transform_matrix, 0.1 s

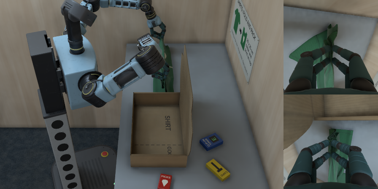R 459 -48 134, 37 -14 -92, -86 32 -39, 0, tips 19 -9 129, 19 7 128, -19 8 129, -19 -8 129. L 597 317 134, 37 -14 -92, 86 -32 39, 1, tips 19 10 129, 19 -7 128, -19 -8 129, -19 9 130. Base. Camera -111 -1324 1222, 25 71 -66, 94 -34 -1
right matrix: -0.353 -0.861 0.366 0.459 -0.936 0.324 -0.141 -0.048 0.003 -0.392 -0.920 0.134; gripper: 0.000; thumb: 0.019 -0.009 0.129; index: 0.019 0.007 0.128; middle: -0.019 0.008 0.129; ring: -0.019 -0.008 0.129
left matrix: 0.349 0.863 0.366 0.597 0.937 -0.321 -0.137 0.317 -0.001 0.390 -0.921 0.134; gripper: 0.001; thumb: 0.019 0.010 0.129; index: 0.019 -0.007 0.128; middle: -0.019 -0.008 0.129; ring: -0.019 0.009 0.130
base: 0.000 0.000 0.000

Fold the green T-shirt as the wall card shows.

right matrix: -0.351 -0.857 0.376 0.444 -0.936 0.320 -0.145 -0.043 0.004 -0.403 -0.915 0.121; thumb: 0.019 0.011 0.118; index: 0.019 -0.019 0.110; middle: -0.019 -0.020 0.109; ring: -0.019 0.022 0.109
left matrix: 0.348 0.857 0.380 0.582 0.937 -0.317 -0.143 0.323 -0.002 0.406 -0.914 0.122; gripper: 0.000; thumb: 0.019 -0.010 0.118; index: 0.019 0.021 0.109; middle: -0.019 0.022 0.109; ring: -0.019 -0.022 0.108
